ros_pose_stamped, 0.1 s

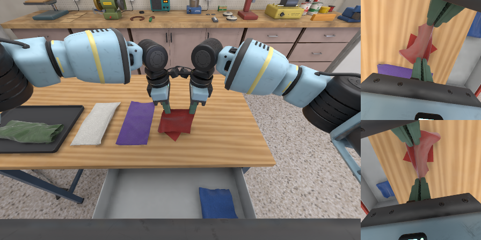R 548 -45 985, 0 14 -99, 100 -1 0, 3. L 554 49 981, 0 -14 -99, -100 1 0, 3. Base. Head 0 49. Camera 170 0 1356, 66 0 -75, 0 -100 0
right_pose: {position: {x: 0.5481, y: -0.0452, z: 0.9846}, orientation: {x: -0.708, y: -0.703, z: -0.047, w: 0.049}}
right_gripper: {position: 0.0029}
left_pose: {position: {x: 0.5537, y: 0.0486, z: 0.9808}, orientation: {x: 0.702, y: -0.709, z: 0.049, w: 0.050}}
left_gripper: {position: 0.0029}
base: {forward: 0.0000, left: 0.0000, turn_left: 0.000}
head: {pan: -0.001, tilt: 0.849}

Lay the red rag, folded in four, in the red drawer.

right_pose: {position: {x: 0.5466, y: -0.0453, z: 0.9961}, orientation: {x: -0.708, y: -0.703, z: -0.046, w: 0.050}}
right_gripper: {position: 0.0057}
left_pose: {position: {x: 0.5518, y: 0.0486, z: 0.9933}, orientation: {x: 0.702, y: -0.709, z: 0.048, w: 0.050}}
left_gripper: {position: 0.0057}
base: {forward: 0.0000, left: -0.0002, turn_left: 0.000}
